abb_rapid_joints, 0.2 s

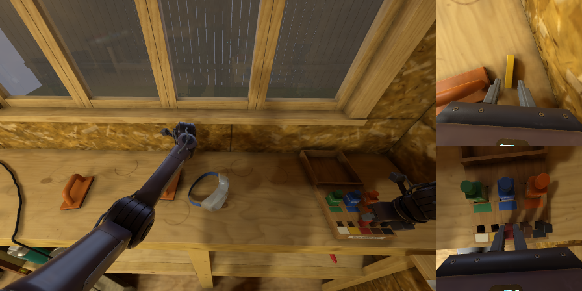R joints 77 101 -93 109 -59 -5 97, 386 -504 1084, 26 -1 -96, -2 -100 0, 16. L joints 48 -2 -27 45 29 -88 56, 685 184 1040, 15 30 -94, 90 -44 1, 34. Torso joints 929. Base. Head 0 43. Camera 139 -4 1645, 73 0 -69, 0 -100 0
T_ROB_R: MoveAbsJ [77.1,101.1,-93.0,108.6,-59.0,-4.9,97.4], vmax, fine, tool0;
T_ROB_R: g_MoveTo 15.7;
T_ROB_L: MoveAbsJ [48.1,-1.8,-26.9,45.4,28.5,-87.7,55.8], vmax, fine, tool0;
T_ROB_L: g_MoveTo 34.4;
Set_torso [929.1];
Set_base [0.0,0.0,0.0];
Set_head [-0.1,43.0];

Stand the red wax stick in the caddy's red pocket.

T_ROB_R: MoveAbsJ [76.4,100.7,-93.7,108.2,-57.4,-5.1,97.2], vmax, fine, tool0;
T_ROB_R: g_MoveTo 12.9;
T_ROB_L: MoveAbsJ [48.0,-2.3,-25.8,43.3,27.7,-85.6,55.9], vmax, fine, tool0;
Set_base [-0.1,-0.1,0.0];
